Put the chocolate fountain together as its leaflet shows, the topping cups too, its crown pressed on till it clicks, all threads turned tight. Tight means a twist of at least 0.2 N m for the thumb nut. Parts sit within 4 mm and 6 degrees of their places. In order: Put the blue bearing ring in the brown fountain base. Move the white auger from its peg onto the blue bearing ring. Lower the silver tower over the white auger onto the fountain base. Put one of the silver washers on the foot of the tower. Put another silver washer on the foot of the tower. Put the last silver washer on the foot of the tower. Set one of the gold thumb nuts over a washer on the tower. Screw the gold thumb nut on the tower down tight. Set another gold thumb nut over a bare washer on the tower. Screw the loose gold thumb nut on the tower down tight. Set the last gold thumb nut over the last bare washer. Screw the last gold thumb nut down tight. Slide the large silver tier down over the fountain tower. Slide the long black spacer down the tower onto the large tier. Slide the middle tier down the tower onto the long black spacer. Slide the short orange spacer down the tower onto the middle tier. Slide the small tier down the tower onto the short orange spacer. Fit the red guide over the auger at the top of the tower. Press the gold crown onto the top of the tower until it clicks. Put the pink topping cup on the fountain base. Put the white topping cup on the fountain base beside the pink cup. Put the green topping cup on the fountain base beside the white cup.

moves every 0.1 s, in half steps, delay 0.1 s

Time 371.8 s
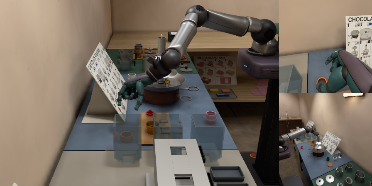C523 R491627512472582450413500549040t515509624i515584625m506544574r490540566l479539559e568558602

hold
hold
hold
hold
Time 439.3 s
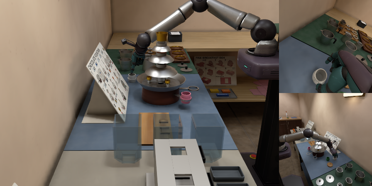C523 R492645676474597500500500600041t515508624i515585625m506543574r490540566l479539559e583550659

R502542500t500504500i500495500
R502540498t500503500i500495500
R502530500t500503500i500495500
R502518500t500503500i500495500
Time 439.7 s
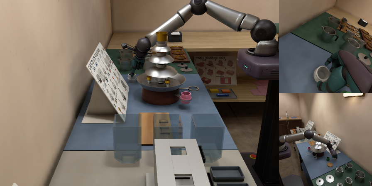C523 R492652676474597500500500600033t515514624i515579625m506543574r490540566l479539559e581554659

Rt500504500i500495500
Rt500504500i500495500
Rt500504500i500495500
Rt500504500i501500500
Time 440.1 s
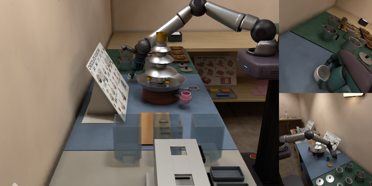C523 R492654676474597500500500600027t515517624i515574625m506543574r490540566l479539559e581555659

Rt500503500i500497500
Rt501509499i501490498m500500498r500500498l500500499
Rt502515497i502483496m500500497r500500497l501500497
Rt502516497i502482496m500500497
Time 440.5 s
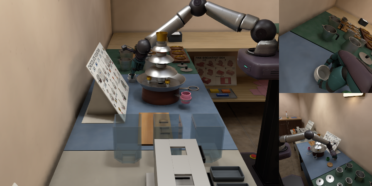C523 R492654676474597500500500600025t515519624i515573625m506543572r490540564l479539558e581555659

Rt502517497i502482496m500500497r500500497l501501497
Rt501517497m500500497r500500497l501501498
Rm500500497l500500498
R502488498m500500497r500500497l500500498
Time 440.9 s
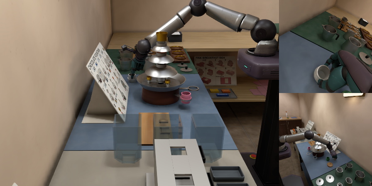C523 R492654676474597500500500600024t515519624i515572625m506543569r490540561l479540555e581555659

R502472498
R508452500m500500497r500501497l500501498
R520436500e528456513
R545424498i502483496m500500497r500501498l500501498
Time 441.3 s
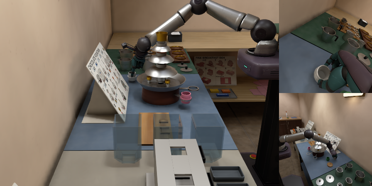C523 R493648676474597500500500600024t515519624i515572625m506544565r490541558l478541553e582551659

R572416495
R596412489
R613416483m500501499r500501499l500501499
R621422474
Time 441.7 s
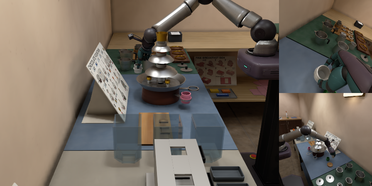C523 R505635675474596500500500600024t515519624i516572625m506544563r490541557l478541551e593536662

R626430467
R627436461t502518496m500501500r499502499
R629442453
R630450445
